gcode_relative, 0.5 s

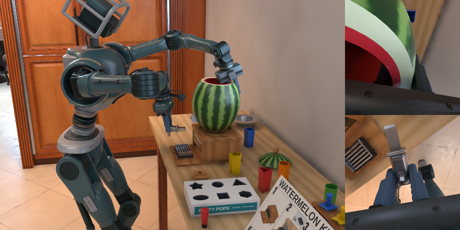R 348 -101 198, 17 3 -98, -16 -99 -6, 21. L 629 119 292, 35 12 -93, 90 25 37, 22. Base. Camera 477 -1533 750, -8 94 -33, 100 8 -1

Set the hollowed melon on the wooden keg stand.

T1 G91 G1 X0.0 Y0.0 Z0.0 A0.0 B0.0 C0.0 S0.5
T2 G91 G1 X1.6 Y-3.2 Z-7.2 A-0.6 B-1.4 C-0.7 S0.0
